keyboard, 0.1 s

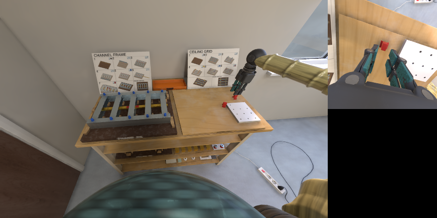R 515 468 635, 0 100 0, 10 0 -99, 30. Base. Head 0 46. Camera 553, 0 72 70, 100 0 0

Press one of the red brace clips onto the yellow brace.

-
